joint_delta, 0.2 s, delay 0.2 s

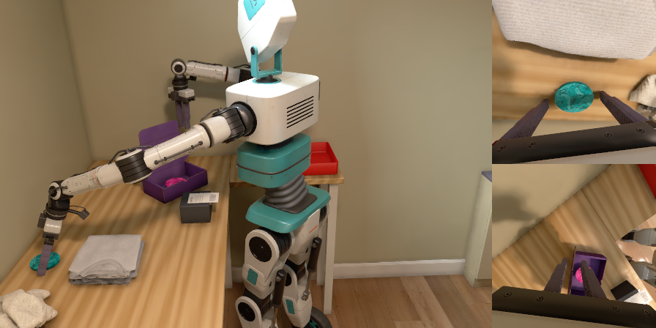R joints 91 8 -75 56 82 -103 -37, 573 -65 238, 0 0 -100, -99 10 0, 34. L joints 60 71 -82 58 75 -51 48, 477 700 17, 23 32 -92, -81 59 0, 128. Torso joints 401. Base. Camera -810 1212 873, 58 -71 -41, -79 -62 -4

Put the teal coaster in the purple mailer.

L500500500500500500500463
